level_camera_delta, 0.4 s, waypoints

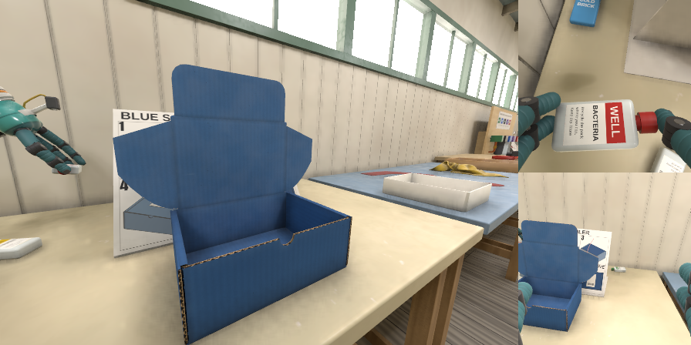R 342 -114 126, -57 7 82, 81 -13 57, 126, tips 0 -75 146, 12 74 147, -12 74 147. L -442 55 417, 46 82 33, 58 0 -82, 83, tips 0 52 146, 12 -47 147, -12 -50 146. Base. Camera 998, 0 17 98, 100 0 0

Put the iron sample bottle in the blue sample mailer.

R500500500 L500500500500500500485t500494500i500500500m500507500 B521437608
